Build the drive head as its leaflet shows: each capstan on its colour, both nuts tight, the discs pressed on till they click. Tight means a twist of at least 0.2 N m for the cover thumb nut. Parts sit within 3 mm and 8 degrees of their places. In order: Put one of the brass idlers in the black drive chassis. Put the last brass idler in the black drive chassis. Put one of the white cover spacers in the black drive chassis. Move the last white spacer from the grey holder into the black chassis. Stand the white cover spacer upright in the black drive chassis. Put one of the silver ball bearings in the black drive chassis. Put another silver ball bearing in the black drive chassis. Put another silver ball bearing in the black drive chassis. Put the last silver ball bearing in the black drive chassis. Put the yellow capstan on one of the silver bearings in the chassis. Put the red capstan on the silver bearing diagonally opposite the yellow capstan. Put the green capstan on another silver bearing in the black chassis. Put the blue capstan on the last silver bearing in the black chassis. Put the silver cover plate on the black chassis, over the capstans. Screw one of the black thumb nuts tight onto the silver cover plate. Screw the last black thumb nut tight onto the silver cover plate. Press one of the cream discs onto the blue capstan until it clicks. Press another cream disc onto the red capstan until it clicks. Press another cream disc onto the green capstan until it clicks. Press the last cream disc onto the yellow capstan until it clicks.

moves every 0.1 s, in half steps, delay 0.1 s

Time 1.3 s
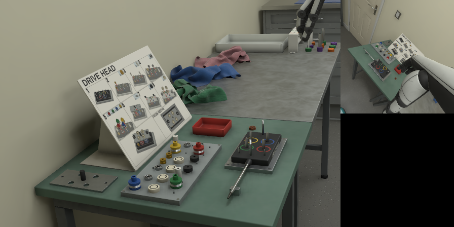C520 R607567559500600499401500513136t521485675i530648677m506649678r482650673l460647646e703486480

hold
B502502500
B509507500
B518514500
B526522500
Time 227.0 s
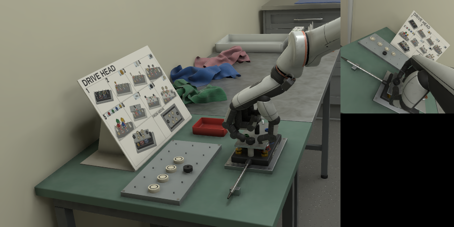C520 R544632534501600500410501543016t524540655i524593657m509562605r486557594l469555584e628530444

R500500500498466501500
R500500500498466501500
R500500500497466499500
R498500501497466499500
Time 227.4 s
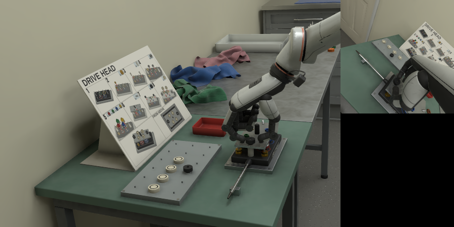C520 R543632534500600501402500517016t524540655i524593657m509562605r486557594l469555585e624529449

R500502500497466499500
R499502498497466499500
R499500498497466499500
R500500500498466501500
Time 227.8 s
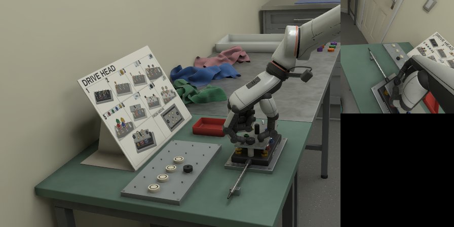C520 R543632534500600500400500491016t524540655i524593657m509562605r486557594l469555585e620529457

R500500500500466500500
R500500500499466498500
R499500498497474499500
hold
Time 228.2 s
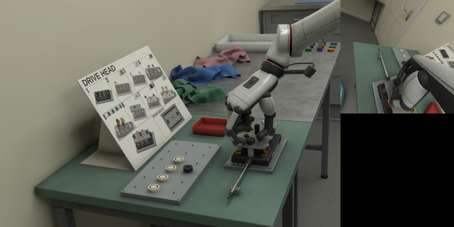C520 R543632534500600501406500465016t524540655i524593657m509562605r486557594l469555585e616530464

R502500499499498498500
hold
hold
Rt500502500i501496499
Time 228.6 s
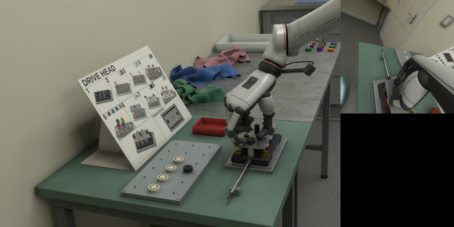C520 R543632534500600500408500460016t524540655i524593657m509562605r486557594l469555585e615530466

Rt500504500i501494500
Rt500504500i500499500
Rt500503500
Rt500502500i500501499
Rt500502500
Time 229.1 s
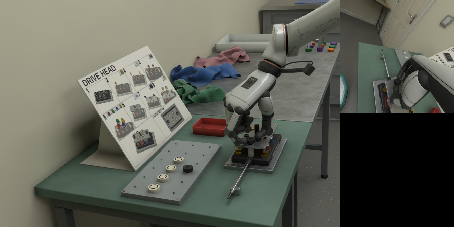C520 R543632534500600500408500460011t525545655i524592657m509562605r486557594l469555585e615530467

Rt500503500
Rt500503500
hold
Rt500502500
Rt500501498i500496498m500500499r500500499
Rt501509495i502488495m500500496r500501496l501501497
Rt502516491i504481491m500499495r500500496l501501496
Rt502518491i504480490m500500495r500500496
R502498499500502500500t502518492i503481491m500500495r500500496l501501496
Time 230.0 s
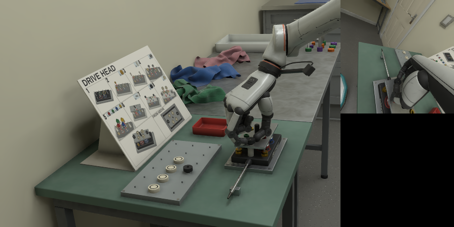C520 R543632534500600500408500460006t525549653i525590656m509562602r486557591l470556582e615530467

R497498499500510500500m500500496r500500496
R493498497500518500500m500500496r500501496l501501497
R493498497501520502500m500500496r500501496l500501497
R496498498501520502500
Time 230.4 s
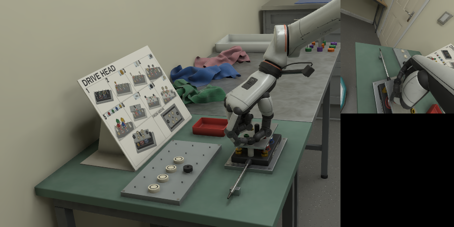C520 R542633534501600499406500467005t525549654i525588655m509562596r486557586l470557578e616530465

R496500498500520500500t503520491i503484492m500500496r499501496l500501497
R497498499502522499500
R497498499502522499500t504519491m500501497r499501497l500501497
R497498499501522502500
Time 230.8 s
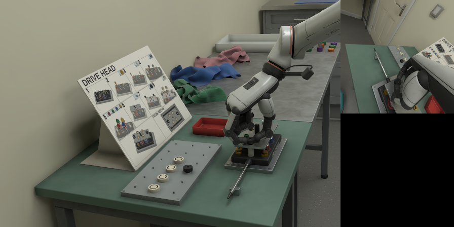C520 R542633533500600499402500482005t523548654i525588655m509562591r486559582l469559574e618529460

R496498500501520502500t505520491m500502498r500502498
R496498500502520499500
R497498499502522499500
R497498499500524500500
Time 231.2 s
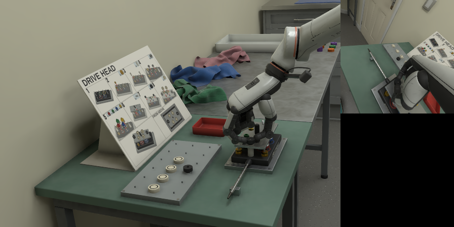C520 R542633533500600499400500497006t521548653i525587655m509564589r486560579l469559572e620529456

R496498500501522502500
R497498502503522501500t509520491i503485493r500501500
R497498502502516499500
R500500500500494500500
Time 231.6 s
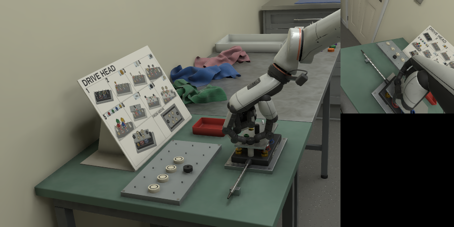C520 R542633533500600499401500513006t519548653i526587655m509564589r486560579l469559572e623529452

R499500498
Rt510521490i501485493
hold
Rt510520491
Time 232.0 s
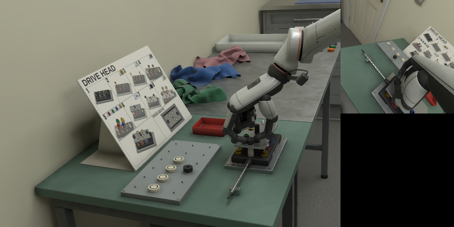C520 R543633533500600499400500509006t520548653i526587655m509564589r486561580l469559572e622529452

Rt507513495i502490496
R499498498t502503499i501497499
Rt500499500i501500500
R500498500t500499500i500501500
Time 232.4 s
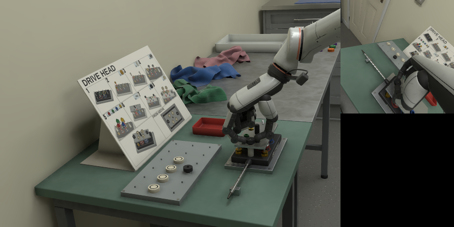C520 R542632533500600499400500509008t519546654i526588655m509564589r486561580l469559572e622529452

R500494500t501499500i500502500
R497486499t501498500i499502500
R492476498500496500500t502495500i499505500m500499504r500499502l500499502
R482464497500490500500t504493501m500499508r500498506l501496504
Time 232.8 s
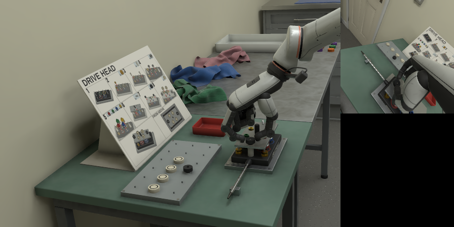C520 R542630533500600499400500510012t520544654i526590655m509564589r486561580l469559572e623529452

R466460495500482500500t503495501i499503501m500499508r500498505l500499506
R450464491500472500500m500500509r500498509l501499504
R440476491499466498500t501500500m500499508l500501505
R435492491499464498500m500499507r500499507
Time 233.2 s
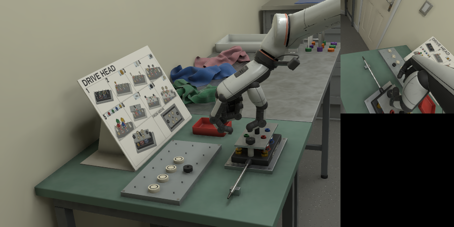C520 R533623532500600500400500493019t523538655i524594656m509563600r486558588l469557578e621529455

R431506489498462501500r500500503l500500502
R431518489499462503500r500500502l500500502
R433528490499462503500
R431536489498462501500l501499502
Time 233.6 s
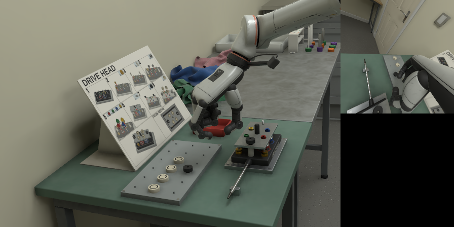C520 R518624529501600500407501465018t524538655i524594656m509562605r486557593l469557582e611531467

R433542488498464501500
R436544488499464503500
R443542491499468503500l500499501
R454538491499474503500
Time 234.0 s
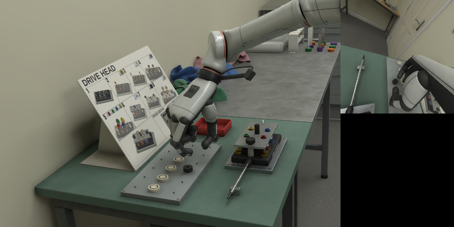C520 R504634527501600500420501440018t524538655i524594656m509562605r486557593l470556584e597537480

R467532492499482503500
R483522496501490502500
R494512499
R500504500
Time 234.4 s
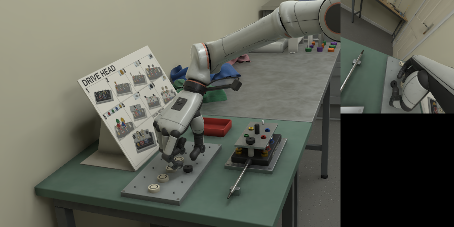C520 R497640526501600500428501430018t524538655i524594656m509562605r486557593l469555584e588542486

R502500499
hold
hold
hold
hold
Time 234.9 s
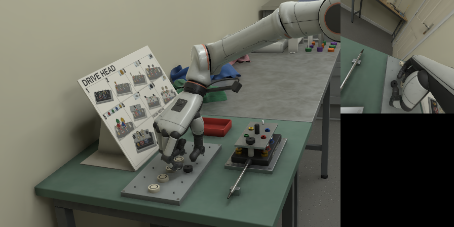C520 R497641526500600500428500431018t524538655i524594656m509562605r486557593l469555584e588542486

hold
hold
R503498498
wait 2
R503510498498498501500
R504520495498496501500
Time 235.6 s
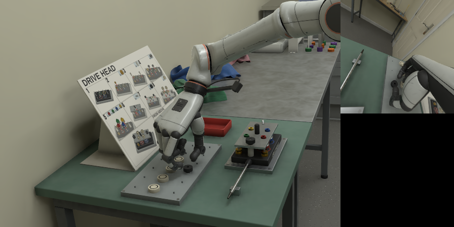C520 R498641526500600500428500431018t524538655i524594656m509562605r486557593l469555584e588542486

R502522496
R501516497
R502510499
hold
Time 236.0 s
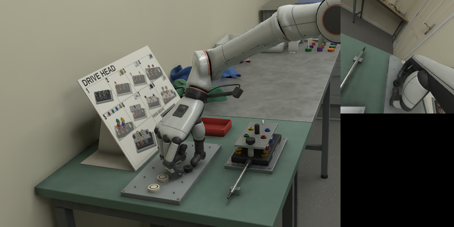C520 R498645525500600499429500429018t524538655i524594656m509562605r486557593l469555584e587543487

hold
hold
Rt501505500i501495500
hold
Ri500495500
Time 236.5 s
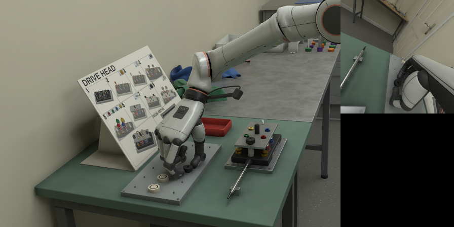C520 R498646525500600499429500429014t524541655i525592657m509562605r486557593l469555584e587543487

Rt500502500i500495500
Rt500502500i500495500
Rt500498500i500499500
Rt500501498i500498498m500500499r500500499l501500499
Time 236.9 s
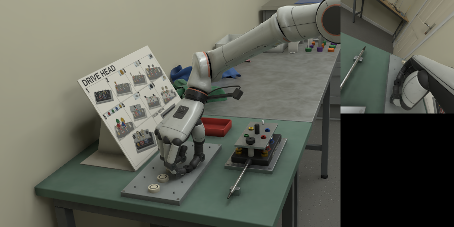C520 R498646525500600499429500429010t524543655i525587657m509562605r486557593l469555584e587543487

Rt501505497i501495497m500500495r500500496l501501496
Rt501508496i501493496
Rm500500495r500500496l501501496
R502490499t500508498i501492497m500500495r500500496l501501497
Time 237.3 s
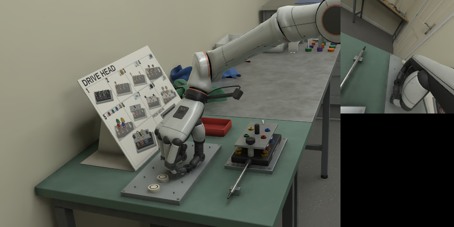C520 R498646525500600499429500429008t525544653i525586655m509562601r486557590l470556581e587543487

R502478499i501492498r499500496l501501497
R507462503500502500500m500500496r499501496l500501497
R517448508500504500500t501508498m500500496r500501496l500501497
R533436519500510500500
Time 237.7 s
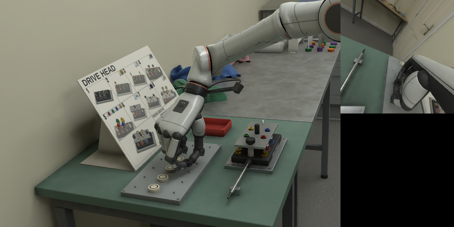C520 R499640526500600500429500430008t524544654i525585656m509562595r486558585l470558577e588542486

R553436535500518500500m500500496r500501496l500501497
R570446548500524500500
R585462555499528498500t502508497m500501497r499501498l500501498
R589480559499530498500m500502498r499502498
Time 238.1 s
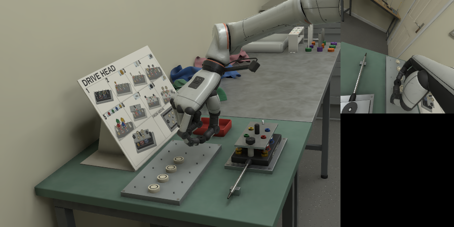C520 R511628535499600500419499441008t524544654i525586656m509562591r486559581l469559573e597537482

R591492561501530497500
R591498561501530497500
R592500560501530497500
R591500561501530497500
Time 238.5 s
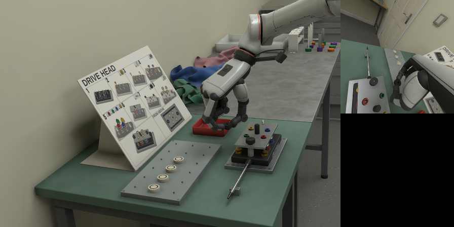C520 R530626548499600499408499462009t525544654i525586656m509564589r486560580l469559573e607534480

R592500563502530499500
R585504555502528499500
R576506549502526496500
R558506539502520496500
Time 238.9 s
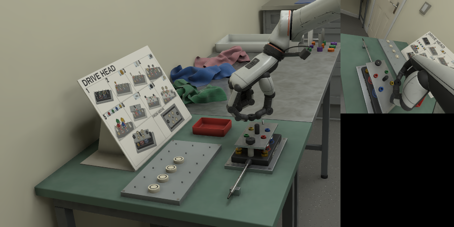C520 R549626561499600499401498483009t525544654i525586656m509564589r486560580l469559573e613533479

R537504524501512497500
R519502512501506497500
R507500503
hold
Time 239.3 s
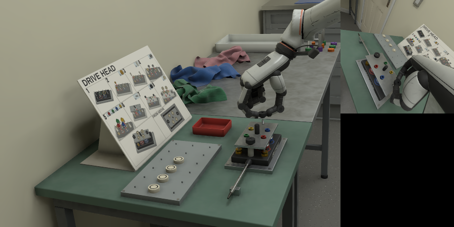C520 R557627567500600499400500492009t525544654i525586656m509564589r486560580l469559573e615533479

R500500500502500499500
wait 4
R501498497
hold
R501500497500500504500
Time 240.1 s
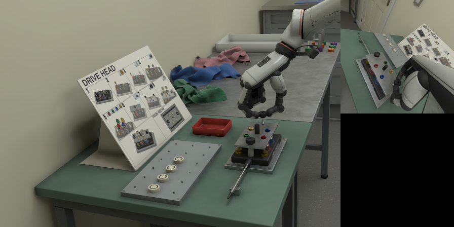C520 R557627567500600500400500492009t525544654i525586656m509564589r486560580l469559573e615533479

R501502497502500506500
R501504497
R501508497
R499512498
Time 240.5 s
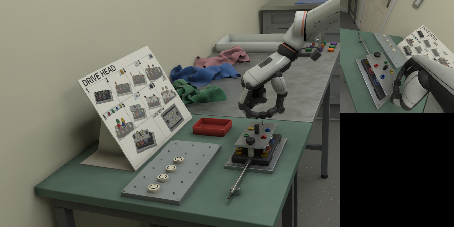C520 R557628567497600501400498492009t525544654i525586656m509564589r486560580l469559573e615533479

R499512498
R501510497
R501510497
Rt501508498i501492496r500501499
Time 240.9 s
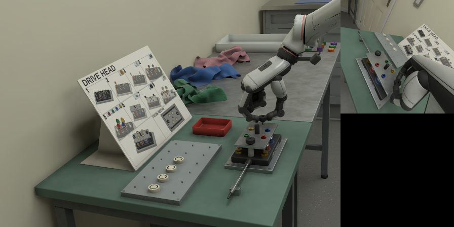C520 R557631566497600501400498492009t525544654i525586656m509564589r486560580l469559573e615533480

R500502500
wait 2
R502498499t501505498i501494497
R502496499t500502499i500498499
Rt500499500i500501500
R501496497t500498500i500501500
R502500485499500498500t500498500i500501500
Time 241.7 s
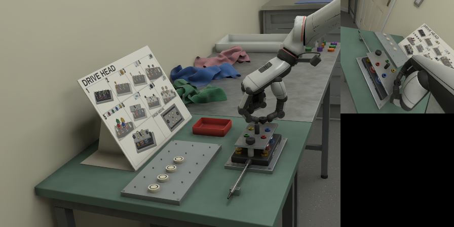C520 R557631566498600501400498492011t525543654i525587657m509564589r486561579l469559572e615533480

R507504474500500496500t500497500i500502500
R523504481500500496500t500497500i500504499
R533500496t500498500i499505500m500499505r500499502l500499502
R517498508m500499508l500500504
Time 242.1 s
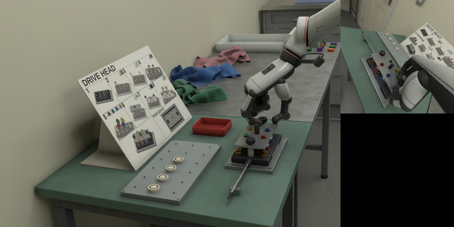C520 R560632563500600501400500492016t525540654i525592657m509564589r486561579l469559572e616532477

R496500517m500499507r500499502
R493500526m500499504r500499503l500499502
R498500530i500496498l500499502
R509500530i500494498r500499503
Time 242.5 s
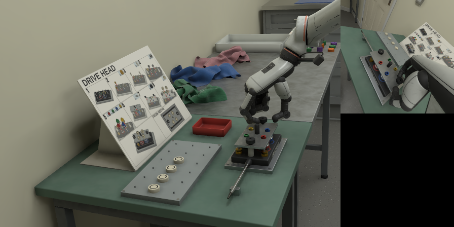C520 R559632566500600500400500491019t524540654i524597658m509562597r486559583l468559576e615533479

R510500524i501493498r500499503l501499501
R477500512i501492497l501499501
R444500497i501492497l501499501
R458498486i500498499m500500501r500500502l501499501
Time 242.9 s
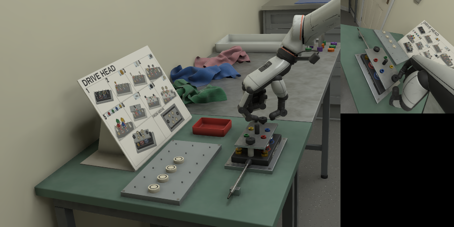C520 R557632570500600500400500492015t524540654i525591655m509562597r486558586l469557578e614534484

R495498482i500502501m500500504r500500503l501499503
R509498473t501503500i499503502
R504498469r500500503
R492498469t503504500
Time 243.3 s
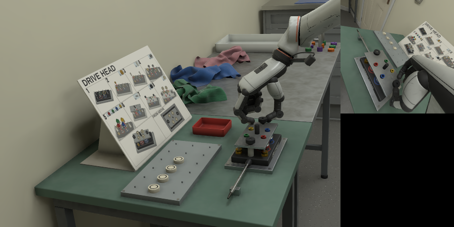C520 R555632567500600500400500492018t523538655i525592656m509562601r486557589l469556581e614534481

R490498473t503505499r500500501
R523498488t502506498
R557500500t501506498
R542500511t500502499m500500501r500500501l500500501
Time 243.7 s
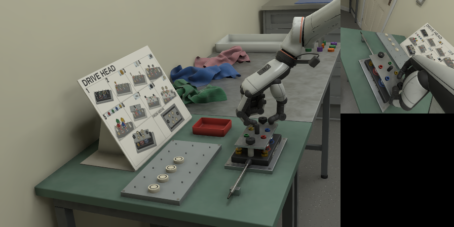C520 R558632563500600501400500492014t525541654i524592657m509562601r486557590l470556581e615532477

R503498517t499499500m499500502r500500502l500500502
R493500526
R498500530t499498501
R508500528500500500500i501495498m500500501
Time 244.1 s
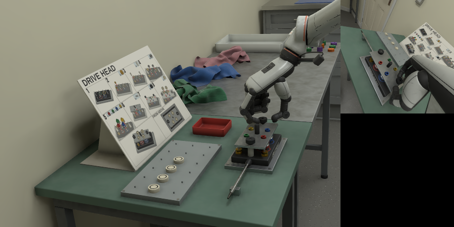C520 R559632566500600500400500491017t525541654i524597658m508562603r486557592l469556583e615533479

R512500523i501494497
R479500511i501492497
R444500497
R456498487
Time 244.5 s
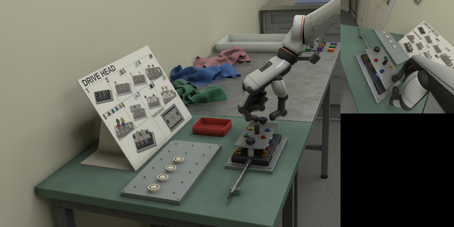C520 R557632570500600500400500492015t524540655i525591655m509562604r486557592l469556583e614534483

R495498482i500501501m500500501r500500501l501499501
R509498473t501503499i499502501
R504500469
R492498469t503504499
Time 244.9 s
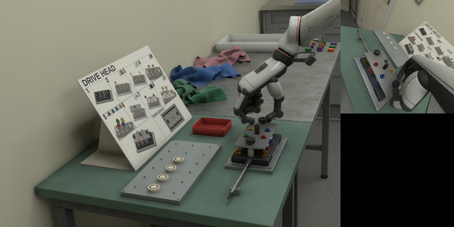C520 R555632566500600500400500491018t522538655i524592656m509561604r486557593l470555584e614534481

R488498474i500501500
R522498486t503506498
R557498500t501507498
R542498511t500502499
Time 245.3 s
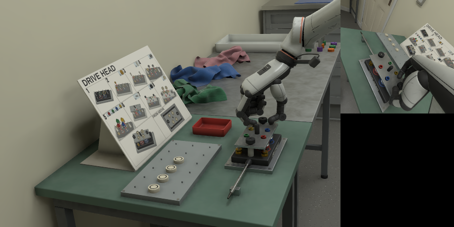C520 R558632563500600501400500491015t525541654i524593656m509561605r486557593l470555584e615532477

R503500517t499499500
R492500524t499498501i500496499
R498500530t499498501i500496499
R508500528i500495499
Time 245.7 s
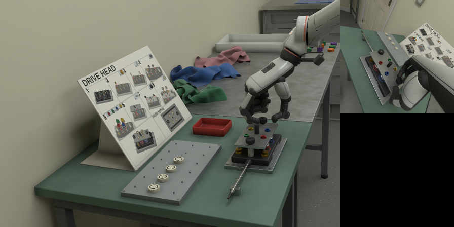C520 R559632566500600500400500491017t525541654i524597657m509561605r486557593l470555584e615533479

R510500524i500494499
R479500511i501492498
R445500499i501492498
R456500487i500497499
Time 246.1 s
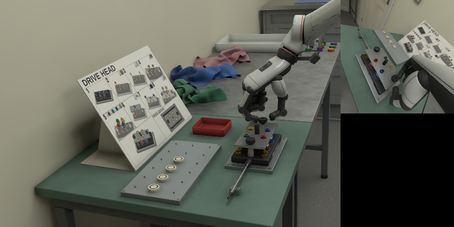C520 R556632570500600500400500492015t524540655i524591656m509561604r486557593l470555584e614534483

R497498481i500501500m500501501
R509498473i499502500
R504500469t503503499i500502500
R492498469
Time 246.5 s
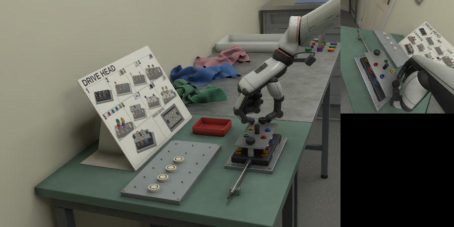C520 R555632567500600500400500491018t522538655i524592656m509562605r486557593l470555584e614534481

R490498473t503505498
R523498488t502506498
R557498500t501507498
R542498511t500502500
